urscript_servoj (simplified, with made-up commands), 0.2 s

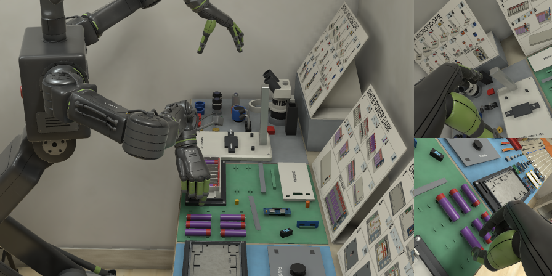R joints 91 60 -107 130 61 -108 149, 364 -312 842, 0 3 -100, 21 -98 -3, 10, tips 15 29 124, 15 65 126, 6 43 74, -10 40 66, -21 39 59. L joints 113 28 -80 101 78 -95 71, 490 67 1117, 0 0 -100, -100 0 0, 96, tips 15 12 123, 21 -106 124, 4 -106 125, -13 -107 122, -28 -104 102. Torso joints 355. Base. Camera 112 -1842 1743, 16 89 -43, 98 -17 1
right: servoj([1.5812, 1.0390, -1.8655, 2.2661, 1.0718, -1.8770, 2.5951])
right: rq_move(229)
right: set_thumb([0.015, 0.029, 0.124])
right: set_index([0.015, 0.065, 0.126])
right: set_middle([0.006, 0.043, 0.074])
right: set_ring([-0.010, 0.040, 0.066])
right: set_little([-0.021, 0.039, 0.059])
left: servoj([1.9650, 0.4950, -1.4020, 1.7591, 1.3613, -1.6589, 1.2370])
left: rq_move(0)
left: set_thumb([0.015, 0.012, 0.123])
left: set_index([0.021, -0.106, 0.124])
left: set_middle([0.004, -0.106, 0.125])
left: set_ring([-0.013, -0.107, 0.122])
left: set_little([-0.028, -0.104, 0.102])
set_torso([0.355])
set_base([0.000, 0.000, 0.0000])

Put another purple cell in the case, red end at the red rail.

right: servoj([1.5747, 0.9953, -1.8798, 2.1659, 1.2027, -1.9248, 2.8221])
right: set_index([0.015, 0.065, 0.125])
right: set_middle([0.006, 0.043, 0.073])
left: servoj([1.9686, 0.4937, -1.3998, 1.7546, 1.3648, -1.6613, 1.2337])
set_torso([0.353])
set_base([0.000, 0.000, 0.0002])
